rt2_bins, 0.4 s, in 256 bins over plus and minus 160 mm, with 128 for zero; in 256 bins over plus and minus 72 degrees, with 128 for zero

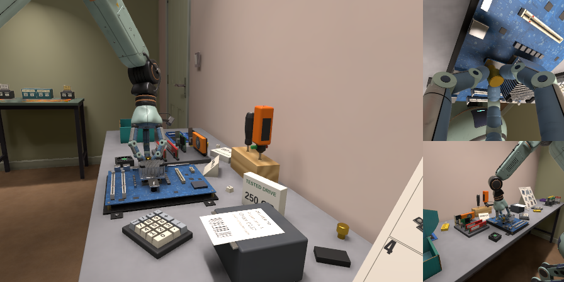R 361 198 66, -2 -34 -94, -2 -94 34, 17, tips 0 -15 146, 15 9 146, -14 9 146. Base. Camera 293 -525 303, 33 91 -25, 94 -33 4

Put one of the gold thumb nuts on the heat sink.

0 128 127 129 129 116 100 252 128 128 128 127 128 128 128 128 128 128 128 128
